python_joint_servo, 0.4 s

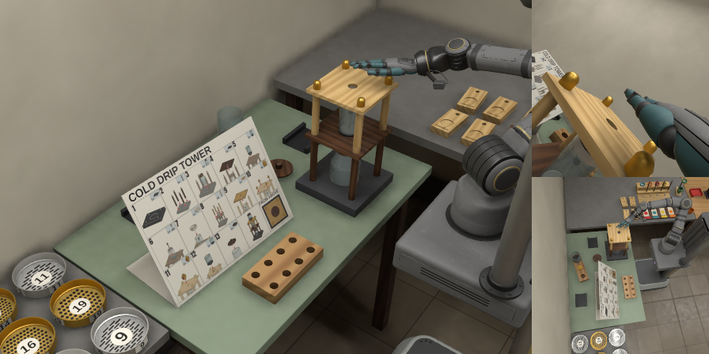R joints -57 -60 -84 123 9 32 -75, 429 -136 324, 45 31 -84, 75 37 54, 24, tips 47 87 62, 22 120 82, 4 127 89. Torso joints 573. Base. Camera -258 1199 1237, 48 -61 -63, -79 -61 -1
arm.servo_j([-0.991, -1.040, -1.470, 2.143, 0.160, 0.560, -1.313])
arm.gripper.move(0.024)
arm.move_thumb(0.047, 0.087, 0.062)
arm.move_index(0.022, 0.120, 0.082)
arm.move_middle(0.004, 0.127, 0.089)
torso.move(0.573)
base.move(0.000, 0.000, 0.000)

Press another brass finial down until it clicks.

arm.servo_j([-0.997, -1.061, -1.499, 2.159, 0.147, 0.541, -1.336])
arm.move_thumb(0.047, 0.088, 0.062)
arm.move_index(0.022, 0.119, 0.082)
arm.move_middle(0.004, 0.130, 0.084)
